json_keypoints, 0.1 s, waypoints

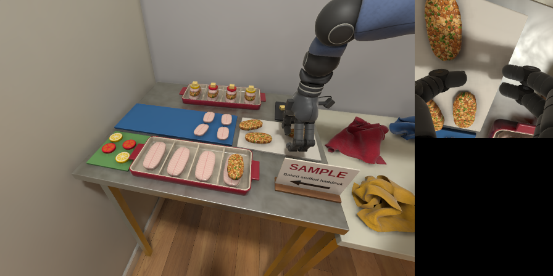R 603 -306 40, 0 0 -100, -100 5 1, 49, tips 0 -36 160, 15 35 161, -15 35 161. Base. Head -2 41. Camera 139 -10 475, 75 -3 -66, -4 -100 0
{"arm": {"points": [603.6, -306.6, 160.3, 637.5, -308.0, 40.2, 568.6, -304.3, 40.5], "thumb": [0.0, -36.4, 159.9], "index": [15.2, 35.1, 161.1], "middle": [-15.2, 34.9, 161.0]}, "base": [0.0, 0.0, 0.000], "head": [-0.040, 0.723]}

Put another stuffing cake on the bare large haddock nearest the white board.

{"arm": {"points": [610.7, -313.7, 167.8, 644.3, -314.9, 47.6, 575.6, -311.9, 48.0], "thumb": [0.0, -35.7, 159.5], "index": [15.2, 34.2, 160.7], "middle": [-15.2, 35.0, 160.5]}, "base": [0.0, 0.2, 0.000], "head": [-0.037, 0.723]}
